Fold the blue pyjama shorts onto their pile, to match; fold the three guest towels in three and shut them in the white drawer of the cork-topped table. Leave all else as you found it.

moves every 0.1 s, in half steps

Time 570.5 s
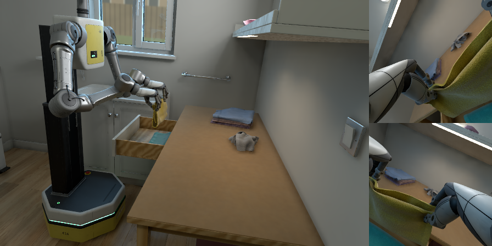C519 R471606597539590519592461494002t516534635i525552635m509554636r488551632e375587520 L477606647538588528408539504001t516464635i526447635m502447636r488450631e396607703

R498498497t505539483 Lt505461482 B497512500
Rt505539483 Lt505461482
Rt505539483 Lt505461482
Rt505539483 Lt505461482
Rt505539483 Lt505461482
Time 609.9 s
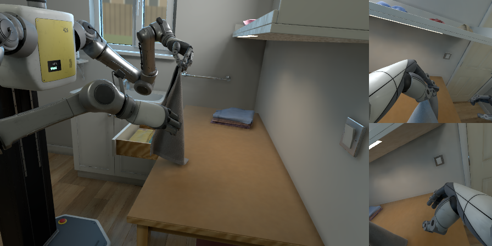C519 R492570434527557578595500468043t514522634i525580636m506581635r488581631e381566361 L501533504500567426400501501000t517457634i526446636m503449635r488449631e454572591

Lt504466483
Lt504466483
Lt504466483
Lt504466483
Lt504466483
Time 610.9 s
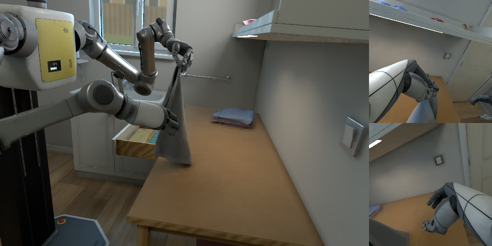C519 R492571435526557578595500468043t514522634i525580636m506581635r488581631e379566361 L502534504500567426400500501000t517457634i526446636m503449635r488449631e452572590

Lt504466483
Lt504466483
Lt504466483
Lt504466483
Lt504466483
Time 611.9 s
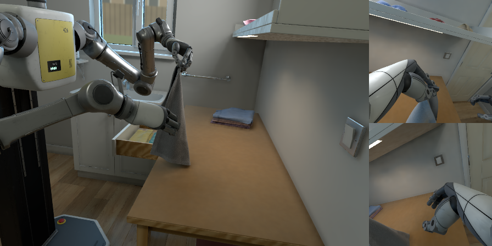C519 R492571435526557578595500468043t514522634i525580636m506581635r488581631e379566361 L502533504500567426400500501000t517457634i526446636m503449635r488449631e453572590

Lt504466483
Lt504466483
Lt504466483
Lt504466483
Lt504466483
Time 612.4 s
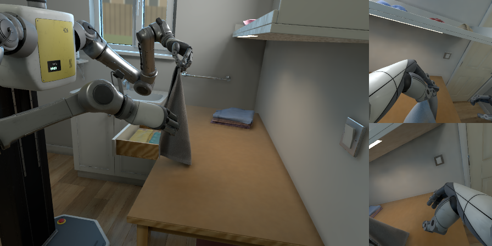C519 R492571435526557578595500468043t514522634i525580636m506581635r488581631e379566361 L502533504500567426400500501000t517457634i526446636m503449635r488449631e453572590

Lt504466483
Lt504466483
Lt504466483
Lt504466483
Lt504466483
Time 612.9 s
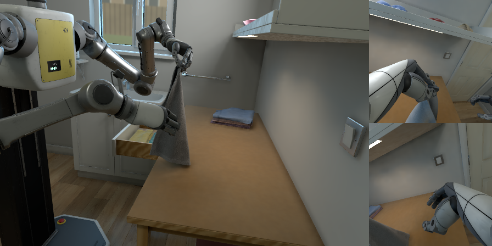C519 R492571435526557578595500468043t514522634i525580636m506581635r488581631e379566361 L502533504500567426400500501000t517457634i526446636m503449635r488449631e453572590

Lt504466483
Lt504466483
Lt504466483
Lt504466483
Lt504466483
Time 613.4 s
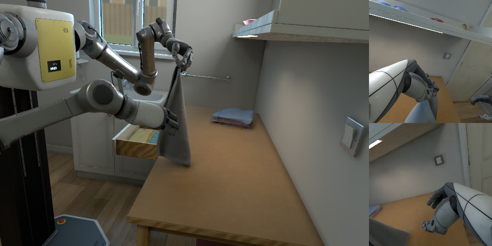C519 R492571435526557578595500468043t514522634i525580636m506581635r488581631e379566361 L502533504500567426400500501000t517457634i526446636m503449635r488449631e453572590

Lt504466483
Lt504466483
Lt504466483
Lt504466483
Lt504466483
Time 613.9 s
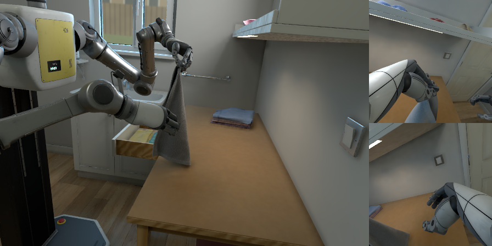C519 R492571435526557578595500468043t514522634i525580636m506581635r488581631e379566361 L502533504500567426400500501000t517457634i526446636m503449635r488449631e453572590

Lt504466483
Lt504466483
Lt504466483
Lt504466483
Lt504466483
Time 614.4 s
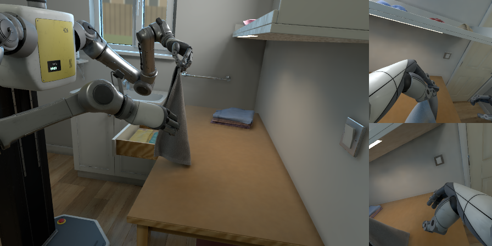C519 R492571435526557578595500468043t514522634i525580636m506581635r488581631e379566361 L502533504500567426400500501000t517457634i526446636m503449635r488449631e453572590

Lt504466483
Lt504466483
Lt504466483
Lt504466483
Lt504466483
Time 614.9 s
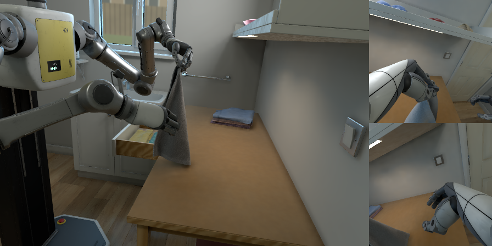C519 R492571435526557578595500468043t514522634i525580636m506581635r488581631e379566361 L502533504500567426400500501000t517457634i526446636m503449635r488449631e453572590

Lt504466483
Lt504466483
Lt504466483
Lt504466483
Lt504466483
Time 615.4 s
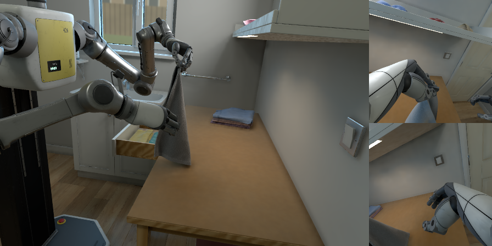C519 R492571435526557578595500468043t514522634i525580636m506581635r488581631e379566361 L502533504500567426400500501000t517457634i526446636m503449635r488449631e453572590

Lt504466483
Lt504466483
Lt504466483
Lt504466483
Lt504466483
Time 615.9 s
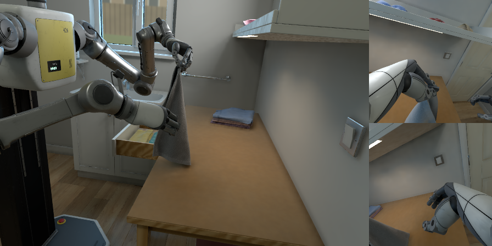C519 R492571435526557578595500468043t514522634i525580636m506581635r488581631e379566361 L502533504500567426400500501000t517457634i526446636m503449635r488449631e453572590

Lt504466483
Lt504466483
Lt504466483
Lt504466483
Lt504466483
Lt504466483
Lt504466483
Lt504466483
Lt504466483
Lt504466483
Lt504466483
Lt504466483
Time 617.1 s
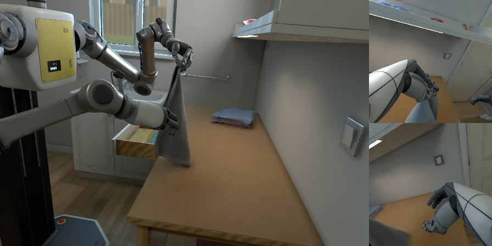C519 R492571435526557578595500468043t514522634i525580636m506581635r488581631e379566361 L502533504500567426400500501000t517457634i526446636m503449635r488449631e453572590

R498496504 L499496503497498499500t504466483
R497494507502502499500 L503494501494496499500t504466483
R496492512502504499500 L506492499490494499500t504466483
R495490515503504498500 L511490498486492497500t504466483
R495488518503504498500 L512488500485490495500t504466483
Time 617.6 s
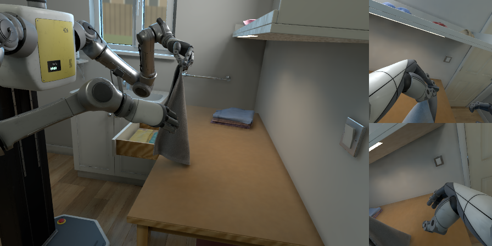C519 R492569437529555578594499466043t514522634i525580636m506581635r488581631e379569362 L504532504504561421400502496000t517457634i526446636m503449635r488449631e451574589

R494488520503504498500 L512488500483488496500t504466483
R494488520504506500500 L512488497483488496500t504466483
R495488518506506499500 L512486497483490496500t504466483
R495488518 L512486497483490496500t504466483
R496488519503504498500 L512488497483488496500t504466483
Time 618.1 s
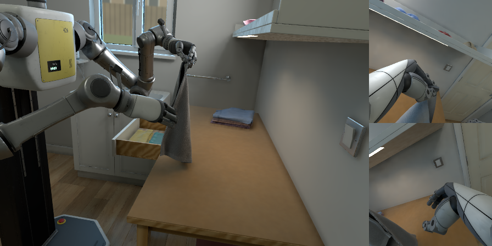C519 R491566441533552579592500462043t514522634i525580636m506581635r488581631e380574367 L508528502514549414401503486000t517457634i526446636m503449635r488449631e449579584

R496488519503506498500 L512488497485488498500t504466483
R495488518505506497500 L512488497483490496500t504466483
R493488519505504497500 L512486497483490496500t504466483
R493488519503504498500 L512488497483488496500t504466483
R496488519503504498500 L511488495483488496500t504466483
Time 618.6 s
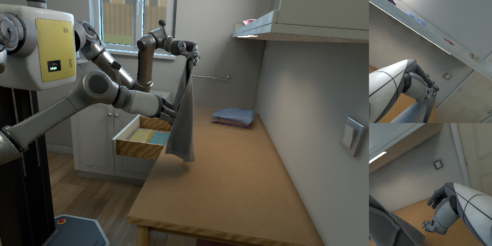C519 R490563445537549579591499458043t514522634i525580636m506581635r488581631e382579372 L513525501524536410403503476000t517457634i526446636m503449635r488449631e446583577

R496488519504504500500 L511488495483490496500t504466483
R496488519504506500500 L512488497483490496500t504466483
R495488518503506498500 L514488496483490496500t504466483
R495486518505504497500 L514488496483488496500t504466483
R495488518503504498500 L513486494483488496500t504466483
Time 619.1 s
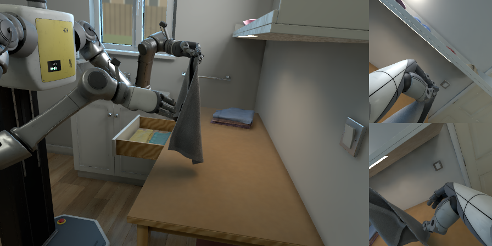C519 R490561450541545579589500454043t514522634i525580636m506581635r488581631e384584377 L517521499533523408406502467000t517457634i526446636m503449635r488449631e443588568

R495488518503504498500 L511486495483488496500t504466483e491510470
R496488519503506498500 L512488497483490496500t504466483e493506481
R496488517503504498500 L511488498486490497500t504466483e496504490
R495490515503502498500 L507492500489492497500t504466483e500502496
R496494509502502499500 L504494500493496500500t504466483
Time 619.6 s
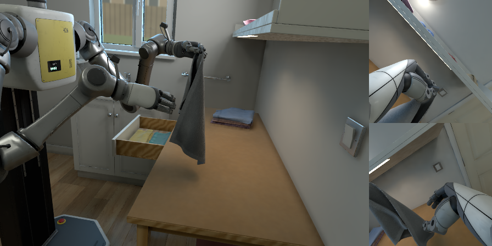C519 R489558453545542579587500451043t514522634i525580636m506581635r488581631e386588382 L520519498540511409409500459000t517457634i526446636m503449635r488449631e442589564

L500496500t504466483
Lt504466483
Lt504466483
Lt504466483
Lt504466483
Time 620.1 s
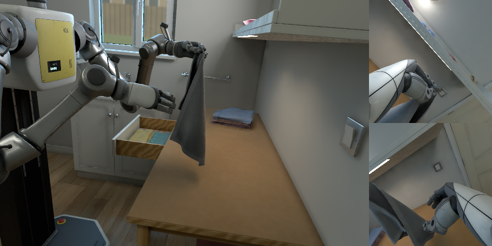C519 R489558453545542579587500450043t514522634i525580636m506581635r488581631e386589383 L521518498540511409409500459000t517457634i526446636m503449635r488449631e442589563

Lt504466483
Lt504466483
Lt504466483
Lt504466483
Lt504466483
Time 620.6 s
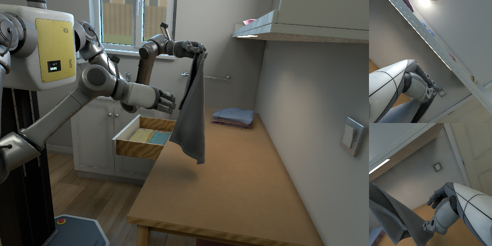C519 R489558453545542579587500450043t514522634i525580636m506581635r488581631e386589383 L521518498540511409409500459000t517457634i526446636m503449635r488449631e442589563

Lt504466483
Lt504466483
L498498504t504466483
Lt504466483
Lt504466483
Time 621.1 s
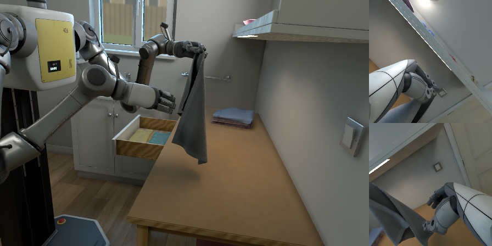C519 R489558453545542579587500450043t514522634i525580636m506581635r488581631e386589383 L521518498540511409409500459000t517457634i526446636m503449635r488449631e442589564

L497498502t504466483
Lt504466483
Lt504466483
Lt504466483
Lt504466483
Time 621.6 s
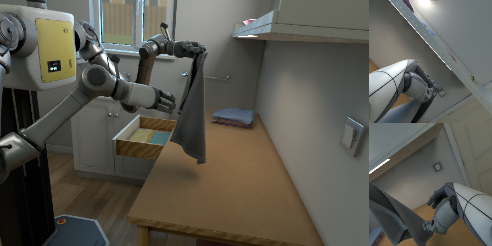C519 R489558453545542579587500450043t514522634i525580636m506581635r488581631e386589383 L521518498540511409409500459000t517457634i526446636m503449635r488449631e442589564

Lt504466483
Lt504466483
Lt504466483
Lt504466483
Lt504466483
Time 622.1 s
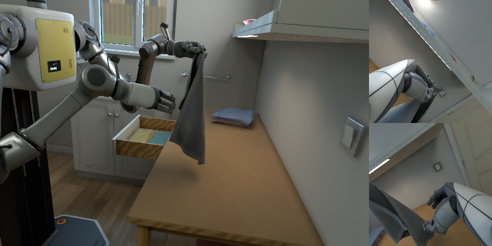C519 R489558453545542579587500450043t514522634i525580636m506581635r488581631e386589383 L521518498540511409409500459000t517457634i526446636m503449635r488449631e442589564

Lt504466483
Lt504466483
Lt504466483
Lt504466483
Lt504466483
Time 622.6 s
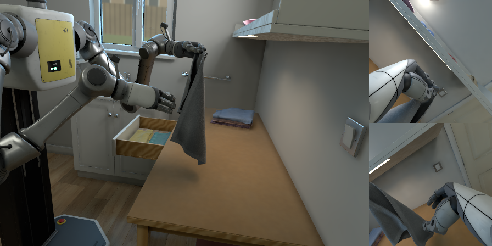C519 R489558453545542579587500450043t514522634i525580636m506581635r488581631e386589383 L521518498540511409409500459000t517457634i526446636m503449635r488449631e442589564

Lt504466483
Lt504466483
Lt504466483
Lt504466483
Lt504466483
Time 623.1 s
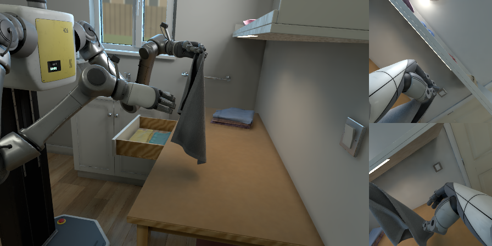C519 R489558453545542579587500450043t514522634i525580636m506581635r488581631e386589383 L521518498540511409409500459000t517457634i526446636m503449635r488449631e442589564

Lt504466483
Lt504466483
Lt504466483
Lt504466483
L499498503t504466483
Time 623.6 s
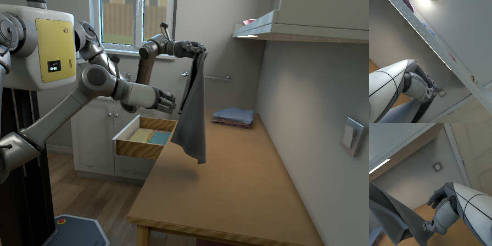C519 R489558453545542579587500450043t514522634i525580636m506581635r488581631e386589383 L521518498540511409409500459000t517457634i526446636m503449635r488449631e442589564

R498500501 L510498505t504466483
R497504499 L527500509t504466483
R496510498 L546502514503500501500t504466483e518482522
R498514497 L558504518503502501500t504466483
R498518497 L559508519504502502500t504466483
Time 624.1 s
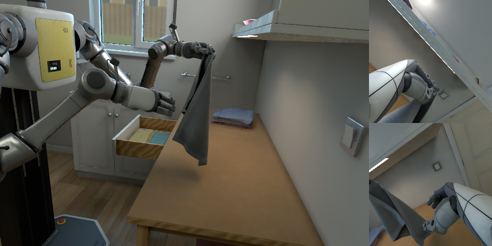C519 R489561452545542579587500450043t514522634i525580636m506581635r488581631e384589383 L531519501539512409408500460000t517457634i526446636m503449635r488449631e445586567

R498518497 L557512519504502502500t504466483
R495518496 L547514515t504466483
R497520495 L539516513503500501500t504466483
R495522496 L527518509504500500500t504466483
R496524498 L519520507506502501500t504466483
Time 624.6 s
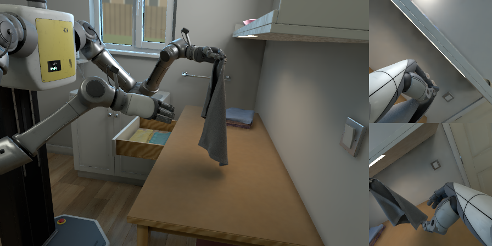C519 R489566451545542579587500450043t514522634i525580636m506581635r488581631e379591384 L542524504538516409408501462000t517457634i526446636m503449635r488449631e448583571

R496526498 L508526505t504466483
R496526498e486502500 L498528504504502502500t504466483
R496528498 L491536501504502502500t504466483
R495532496 L487542501506502501500t504466483
R494534499 L484550501506502501500t504466483
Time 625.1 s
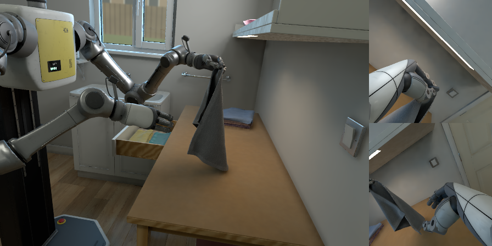C519 R488574450545542579587500450043t514522634i525580636m506581635r488581631e374593385 L541534504536520409407501464000t517457634i526446636m503449635r488449631e445585573

R494536499 L481552500507502503500t504466483e474520514
R493536500 L480552498507502503500t504466483e474518514
R494534499 L479550501506502501500t504466483e472518513
R496530500 L478544499504502502500t504466483
R496528500 L477540498504504502500t504466483
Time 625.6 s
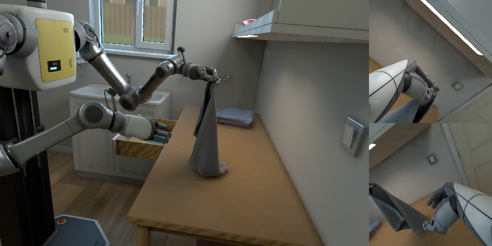C519 R488583450545542579587500450043t514522634i525580636m506581635r488581631e368595387 L536547504534525409406500465000t517457634i526446636m503449635r488449631e437591576

R494528501 L475536497506504501500t504466483
R494528501 L473534498506502501500t504466483
R497524502 L469532496504502502500t504466483
R497524502 L467530492504502502500t504466483
R497524502 L464530492506502501500t504466483
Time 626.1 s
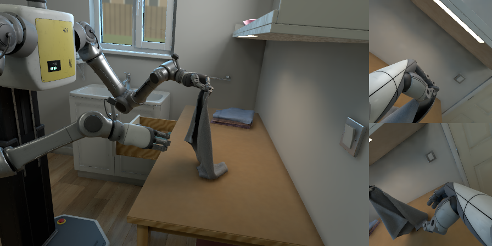C519 R487590450545542579587500450043t514522634i525580636m506581635r488581631e365597390 L529556502532530410406500467000t517457634i526446636m503449635r488449631e430595577

R497524502 L461530491506502501500t504466483
R497524502 L459528491504504502500t504466483
R497522502 L456528490504504502500t504466483
R497522502 L453524489504502502500t504466483e470514505
R498520504 L452524488506502501500t504466483
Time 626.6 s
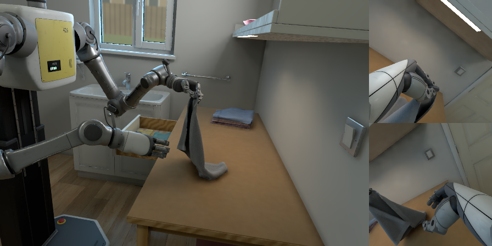C519 R487597450545542579587500450043t514522634i525580636m506581635r488581631e362599393 L519564499530534411405500469000t517457634i526446636m503449635r488449631e422600578

R496520505 L451520486506502501500t504466483
R496518505 L448520485506504501500t504466483
R498514504 L455516488t504466483
R498510504 L466510491503502501500t504466483
L481504496t504466483
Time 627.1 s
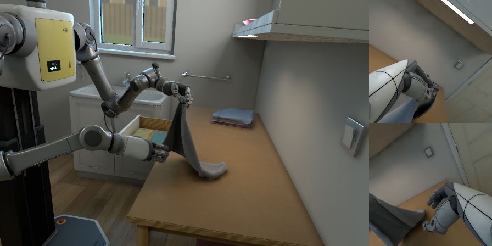C519 R486601451545542579587500450043t514522634i525580636m506581635r488581631e360600395 L508568496528537412405501470000t517457634i526446636m503449635r488449631e414603577

Lt504466483
Lt504466483
Lt504466483
Lt504466483
R498498501 Lt504466483
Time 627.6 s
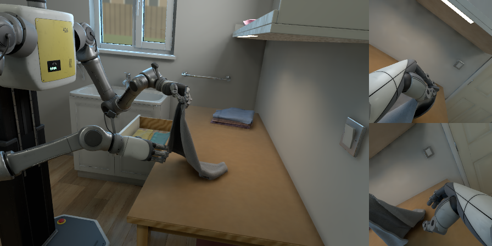C519 R486601451545542579587500450043t514522634i525580636m506581635r488581631e360600395 L508568496528537411404501470000t517457634i526446636m503449635r488449631e414604577

Lt504466483
Lt504466483
Lt504466483
Lt504466483
Lt504466483
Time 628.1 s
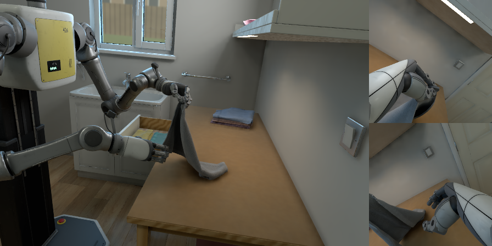C519 R486601451545542579587500450043t514522634i525580636m506581635r488581631e360600395 L508568496528537411404501471000t517457634i526446636m503449635r488449631e414604577

Lt504466483
Lt504466483
Lt504466483
Lt504466483
Lt504466483
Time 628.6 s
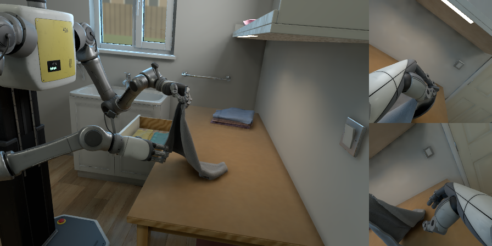C519 R486601451545542579587500450043t514522634i525580636m506581635r488581631e360600395 L508568496528537411404501470000t517457634i526446636m503449635r488449631e414604577

Lt504466483
Lt504466483
Lt504466483
Lt504466483
Lt504466483
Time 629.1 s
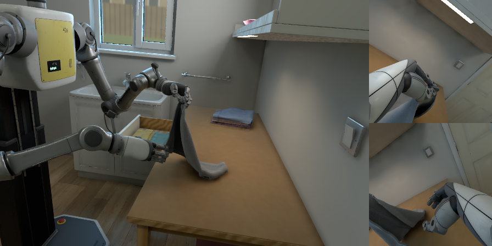C519 R486601451545542579587500450043t514522634i525580636m506581635r488581631e360600395 L508568496528537411404501470000t517457634i526446636m503449635r488449631e414604577

Lt504466483
Lt504466483
Lt504466483
Lt504466483
Lt504466483
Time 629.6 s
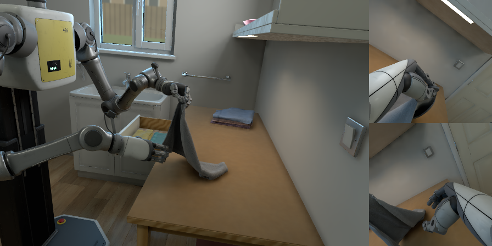C519 R486601451545542579587500450043t514522634i525580636m506581635r488581631e360600395 L508568496528537411404501470000t517457634i526446636m503449635r488449631e414604577

Lt504466483
Lt504466483
Lt504466483
Lt504466483
Lt504466483
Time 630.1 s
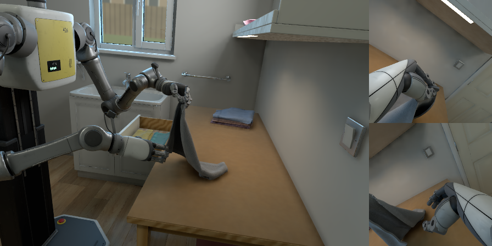C519 R486601451545542579587500450043t514522634i525580636m506581635r488581631e360600395 L508568496528537411404501470000t517457634i526446636m503449635r488449631e414604577

Lt504466483
Lt504466483
Lt504466483
Lt504466483
Lt504466483
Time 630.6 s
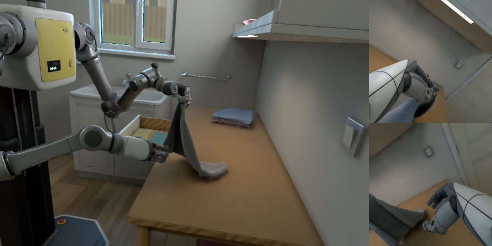C519 R486601451545542579587500450043t514522634i525580636m506581635r488581631e360600395 L508568496528537411404501470000t517457634i526446636m503449635r488449631e414604577

Lt504466483
Lt504466483
Lt504466483
Lt504466483
Lt504466483
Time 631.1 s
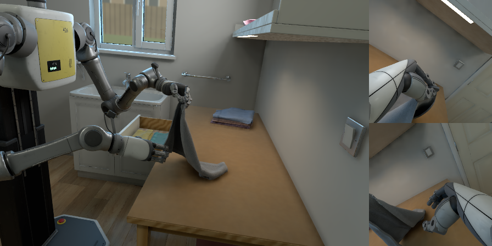C519 R486601451545542579587500450043t514522634i525580636m506581635r488581631e360600395 L508568496528537411404501470000t517457634i526446636m503449635r488449631e414604577

Lt504466483
Lt504466483
Lt504466483
Lt504466483
Lt504466483
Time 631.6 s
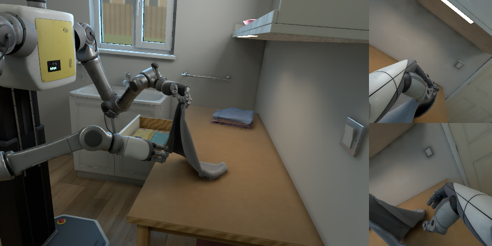C519 R486601451545542579587500450043t514522634i525580636m506581635r488581631e360600395 L508568496528537411404501470000t517457634i526446636m503449635r488449631e414604577

R498502508500498500500 Lt504466483
R496504517 Lt504466483
R495510527502496499500 Lt504466483
R495514534502494499500 Lt504466483
R497516537502492499500e510504508 Lt504466483
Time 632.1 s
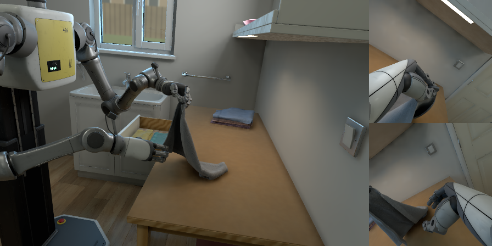C519 R486603457542541581588500453043t514522634i525580636m506581635r488581631e361601398 L508568496528537411404501470000t517457634i526446636m503449635r488449631e414604577

R498516539502492499500e513504509 Lt504466483
R498516539503492498500e512506511 Lt504466483
R498516539503494498500e512508516 Lt504466483
R501516539502494499500e512508516 Lt504466483
R503516538502494499500 Lt504466483
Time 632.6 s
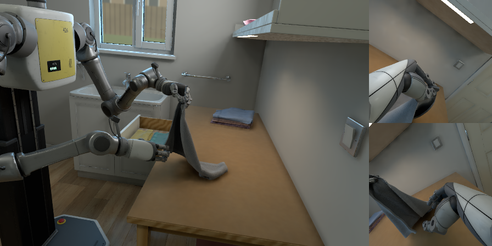C519 R486608467538539584591500459043t514522634i525580636m506581635r488581631e363603401 L508568496528537411404501470000t517457634i526446636m503449635r488449631e414604577

R501516539503492498500 Lt504466483
R502516537503492498500 Lt504466483
R502514537502492499500 Lt504466483
R503514538502494499500 Lt504466483
R506514539502494499500 Lt504466483
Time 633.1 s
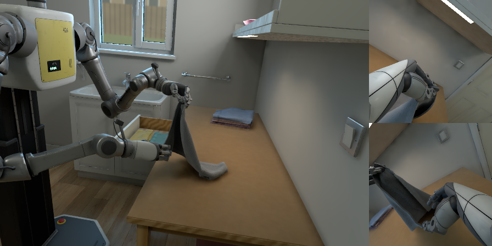C519 R487612477533536587594500465043t514522634i525580636m506581635r488581631e367605405 L508568496528537411404501470000t517457634i526446636m503449635r488449631e414604577

R504516537 Lt504466483
R506514539 Lt504466483
R507514538 Lt504466483
R510512539 Lt504466483
R511514536 Lt504466483
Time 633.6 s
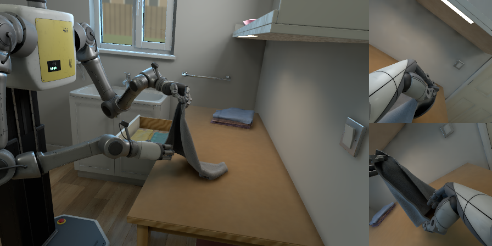C519 R489616486532536588594500466043t514522634i525580636m506581635r488581631e369607414 L508568496528537411404501470000t517457634i526446636m503449635r488449631e414604577

R513514536 Lt504466483
R513512536 Lt504466483
R510510531 Lt504466483
R508508524 Lt504466483
R503504512 Lt504466483
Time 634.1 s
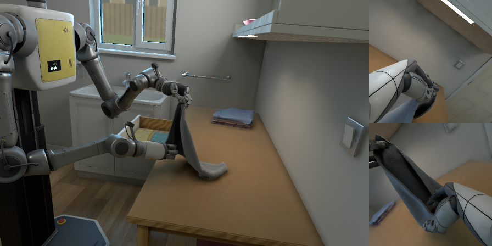C519 R493619494532536588594500466043t514522634i525580636m506581635r488581631e372609423 L508568496528537411404501470000t517457634i526446636m503449635r488449631e414604577

R500500504 Lt504466483
Lt504466483
Lt504466483
Lt504466483
Lt504466483
Lt504466483
Lt504466483
R499498498 Lt504466483
R498498497 Lt504466483
Lt504466483
Lt504466483
